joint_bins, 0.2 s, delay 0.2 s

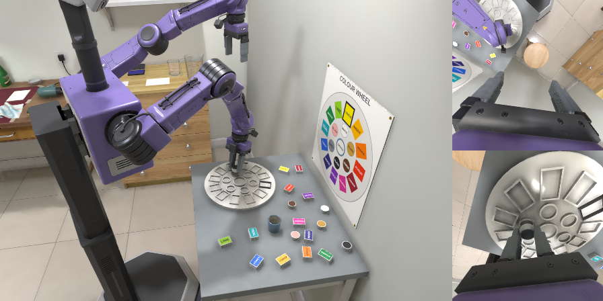R joints 118 0 21 89 137 56 0, 475 -131 59, -21 -7 -98, 34 -94 0, 29. L joints 123 -12 61 20 8 -141 86, 587 22 468, 0 0 -100, 0 100 0, 94. Torso joints 839. Base. Camera -88 -954 864, 43 69 -59, 84 -55 -3

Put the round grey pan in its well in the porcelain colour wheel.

123 127 128 125 127 126 129 68 128 128 128 128 128 128 128 255 128 128 128 128
